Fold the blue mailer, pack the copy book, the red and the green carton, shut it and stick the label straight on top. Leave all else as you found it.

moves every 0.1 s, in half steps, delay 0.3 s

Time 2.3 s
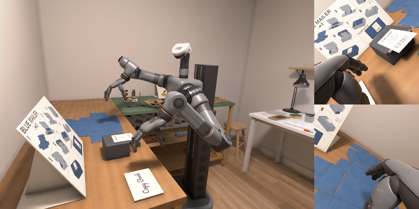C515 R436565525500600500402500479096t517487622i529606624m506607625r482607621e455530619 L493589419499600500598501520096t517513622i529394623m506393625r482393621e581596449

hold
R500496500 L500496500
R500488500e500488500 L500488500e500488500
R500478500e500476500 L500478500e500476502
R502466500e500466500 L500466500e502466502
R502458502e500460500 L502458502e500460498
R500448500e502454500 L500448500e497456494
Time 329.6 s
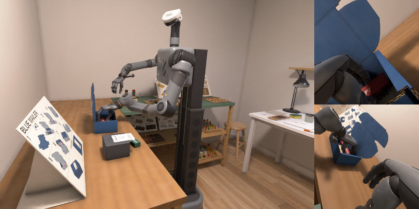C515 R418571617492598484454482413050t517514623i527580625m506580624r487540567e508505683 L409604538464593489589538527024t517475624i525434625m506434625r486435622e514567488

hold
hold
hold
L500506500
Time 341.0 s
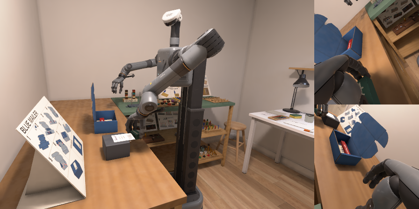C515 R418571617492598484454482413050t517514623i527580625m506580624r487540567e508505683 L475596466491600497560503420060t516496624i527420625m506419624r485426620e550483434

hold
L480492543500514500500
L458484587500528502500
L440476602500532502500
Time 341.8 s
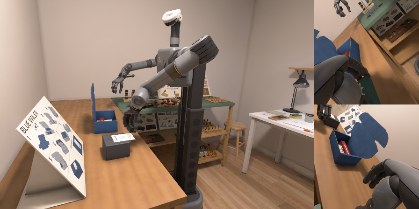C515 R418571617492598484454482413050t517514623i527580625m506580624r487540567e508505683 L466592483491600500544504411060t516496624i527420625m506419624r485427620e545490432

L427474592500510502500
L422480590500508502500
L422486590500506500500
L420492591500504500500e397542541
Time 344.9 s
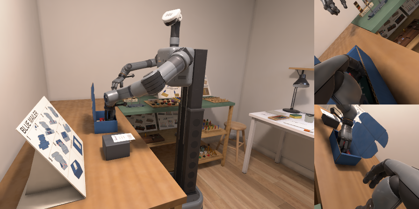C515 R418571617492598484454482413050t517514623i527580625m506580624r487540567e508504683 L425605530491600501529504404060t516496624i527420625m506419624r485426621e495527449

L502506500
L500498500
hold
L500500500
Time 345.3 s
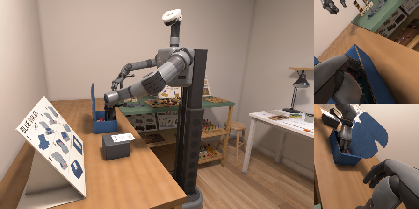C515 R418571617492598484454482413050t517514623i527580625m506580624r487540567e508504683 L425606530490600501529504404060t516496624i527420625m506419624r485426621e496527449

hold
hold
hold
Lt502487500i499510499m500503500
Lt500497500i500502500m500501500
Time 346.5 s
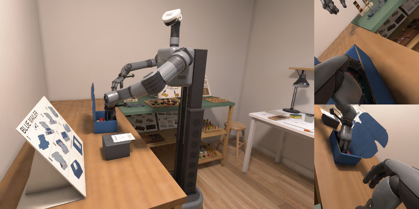C515 R418571617492598484454482413050t517514623i527580625m506580624r487540567e508504683 L425606530491600501529504404065t516498623i527418625m506417624r485424621e496527449

Lt501496500
Lt501496500
hold
hold
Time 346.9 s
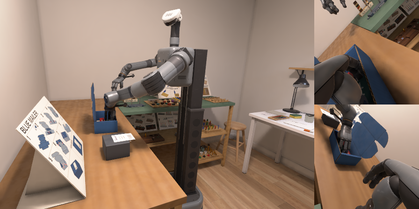C515 R418571617492598484454482413050t517514623i527580625m506580624r487540567e508504683 L425606530491600501529504404073t516500623i527411625m506410624r484412622e496527449

hold
L500478500
L500452500498500500500
L500428500
L500414500
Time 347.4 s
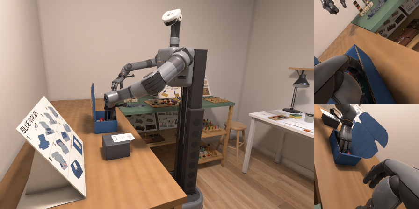C515 R418571617492598484454482413050t517514623i527580625m506580624r487540567e508504683 L425606530491600501529504404070t517498623i527411625m506410624r484410621e496527449

L498404500
L500410500
L502446500
L500482500
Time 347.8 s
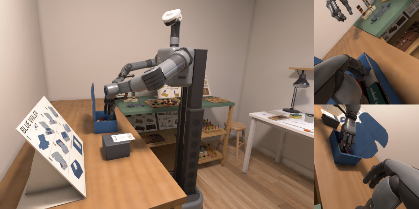C515 R418571617492598484454482413050t517514623i527580625m506580624r487540567e508504683 L425592530490600500529503404070t517497623i527411625m506410624r484410621e496521446

hold
L498500500
Li500499500
Lt500501500i500497500m500499500
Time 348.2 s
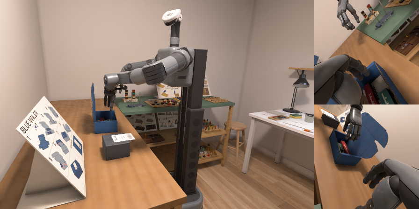C515 R418571617492598484454482413050t517514623i527580625m506580624r487540567e508504683 L426580530490600500529503404070t517497623i527411625m506410624r484410621e496515444

Lt500506500i501492500m500495500r500497500
Lt500512500i501487500m500489501r499492500
Lt500513499i501487499m500485500r499488500
Lt500510499m500488500r499487499
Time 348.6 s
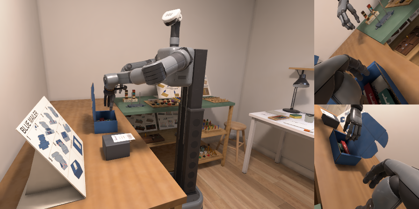C515 R418571617492598484454482413050t517514623i527580625m506580624r487540567e508504683 L425580530491600500529503404072t517498623i528409625m506410624r484410621e496515444

Li500497499
hold
Lt500501500r500498500
hold
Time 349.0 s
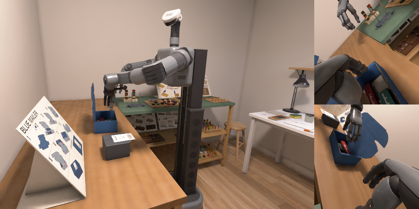C515 R418571617492598484454482413050t517514623i527580625m506580624r487540567e508504683 L425580530491600500529503404096t517511622i529396624m506394625r482396621e496515444

hold
hold
hold
Rt500497501i500504501m500502500r500500501
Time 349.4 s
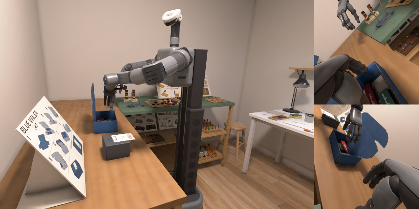C515 R418571617492598484454482413050t517514623i527580625m506580624r487540567e508504683 L425580530491600500529503404096t517513622i529396624m506393625r482393621e496515444

Rt500489501i501510501m500509501r500499513
Rt500481500i502519500m500518501r500511539
Rt501480499i502519499m500522500r497547552
Rt501483498m500518499r495564539
Ri501508498r496548517
Rt500496499r498528500
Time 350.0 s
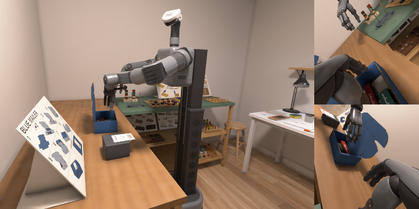C515 R418571617492598484454482413070t516504624i528591626m506589626r487539583e508504683 L425580530491600500529503404096t517513622i529396624m506393625r482393621e496515444

Ri500502499r499511498
Rm500501500
R499502490t500503501i500498501m500497500r500500499 L503498492502498500500t500498501i500502501m500503500r500503500
R492510445500504500500t500508502i499493501m500492500r501492500 L513496450510494503500t500496502i500504501m500505500r500505500
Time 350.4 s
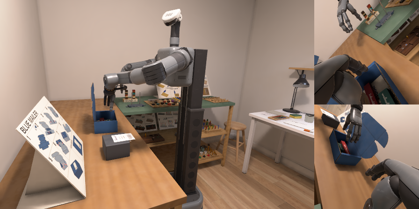C515 R418571617492598484454482413096t517488622i529606624m506606625r483600623e508504683 L425580530491600500529503404096t517513622i529396624m506393625r482393621e496515444

R485518399502508500500t500511501i499487501m500488500r501488500 L521496410519492505500t500496501i500504500r500505500e580474452
R487520401502508500500t500511501i499486501m500488500r501489500 L521498410517492504500t500495501i500504500m500504500r500505500
R492516428500508500500t500512500i499488500m500488500r501489500 L513498435512494502500t500495501i500503500m500504500r500505500
R493516453498508500500t499512500i499488500m500488500r501489500 L510498456508496501500i500504500m500504500r500505500
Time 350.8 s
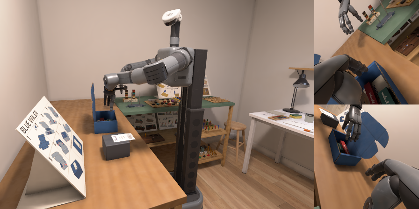C515 R417572613492598484453482414096t517490623i529603624m506603625r482603621e504502683 L426579527490599503531506405096t517511623i529398625m506396625r482396621e500515441

R494516460498508500500t499512500i499490500m500488500r501489500 L509496462508496501500i500504500m500504500r500505500
R494518456498508500500t500511500i499489500m500488500r501489500 L511494462508496503500i500504500m500504500r500505500
R495524436500512500500t500510500i499488500m500488500r501488500e495634493 L516496443510496503500i500504500m500505500r500505500
R491532410502520500500t500509500i499488500m500488500r501488500 L520498416517494504500t500503500i500504500m500505500r500505500
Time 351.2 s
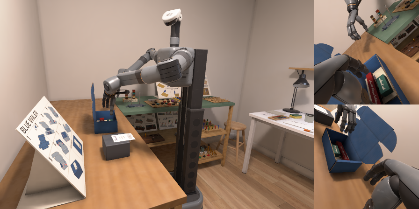C515 R415576596492599487448485416066t517505624i527586625m506588625r484588621e486490679 L429579511487598513535517408087t517506624i528403625m506401625r483402621e513510435

R492536390502528500500t500509500i499494500m500490500r501488500 L521498398521492503500t500505499i500504500m500505500r500505500
R502538376502538498500t500510500i499495500m500495500r501494500 L524496389523490505500i500504500m500505500r500505500
R520532372504548497500t500503499i500496499r500496500 L528492385523488505500i500504500m500505500r500505500
R547522378506558497500i500498500m500499500 L527492383523488505500i500504500m500505500r500505500
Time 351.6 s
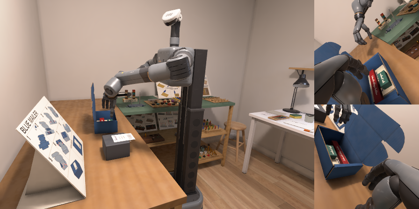C515 R413581583492599488439485422038t517518624i526572625m506573625r485574621e485519677 L432577499484596521538526411081t517505624i528409625m506406625r483408621e523508432

R565510393506560497500t500502500i500499500m500498500 L524494389523490505500i500504500m500505500r500505500
R568502425504550497500t501510498i500495499m500497499 L521496410519494505500i500504500m500505500r500505500e533536507
R556502457502536498500t500499501i500499500m500499500 L515498437512496502500i500504500m500505500r500505500e525540508
R530504485502518500500t500500501i500501500 L508502471506496499500i500504500m500505500r500505500
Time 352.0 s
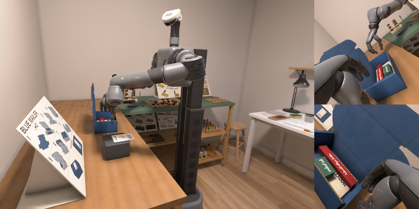C515 R417588556492599493416489446026t517524623i525566625m506568625r486567621e483555652 L437576475477591534544541420079t517509623i527414625m506412625r484414621e537508431

Rt500498501 Li500504500m500505500r500505500
Rt500501500i500501500 Li500505500m500505500r500505500
Li500505500m500505500r500505500
Li499505500m500505500r500505500
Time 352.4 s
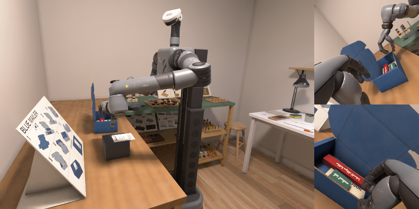C515 R429588545491600497405491471022t517527624i525565625m506566625r486566621e487566635 L441575461473587542546550427074t517509623i527418625m506419625r484420621e543514432

R502498500 Li499506500m500505500r500505500
Li499506500m500506500r500505500
R500500502 Li499506500m500506500r500505500
Li499506500m500506500r500505500
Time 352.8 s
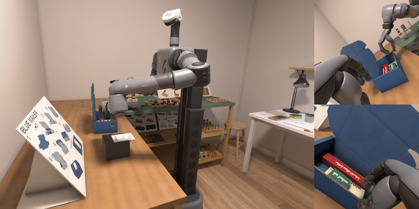C515 R428588545491600498405491471022t517527624i525566625m506566625r486566621e487566636 L440575461474587542546550427068t517509623i526424625m506425625r485426621e542514432

Li499506500m500506500r500505500
Li499506500m500506500r500505500
Li499506500m500506500r500505500
Li499507500m500506500r500505500
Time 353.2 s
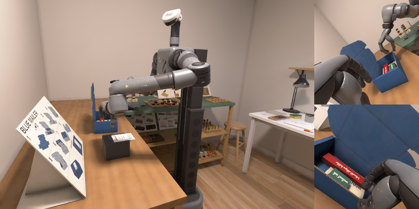C515 R428588546491600498405491471022t517527624i525566625m506566625r486566621e487566636 L440575461474587542546550427060t517509623i525432625m506432625r486432621e542514432

Li499507500m500506500r500505500
Li499507500m500506500r500505500
Li499507500m500506500r500505500
Li500505499m500506499r500505500
